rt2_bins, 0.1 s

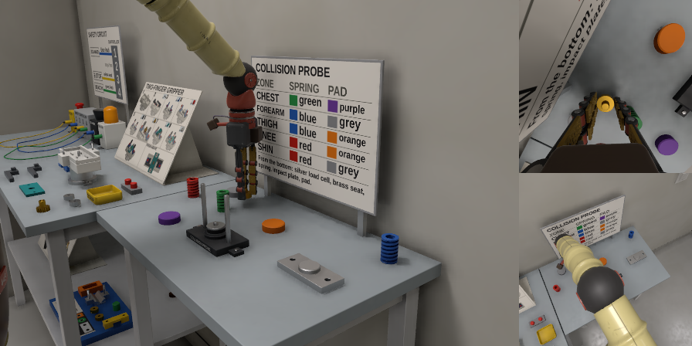R 698 318 43, 0 0 -100, -56 -83 -1, 34. Camera 467 -797 422, 23 93 -28, 97 -24 -3

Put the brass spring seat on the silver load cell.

0 123 119 142 128 128 126 254
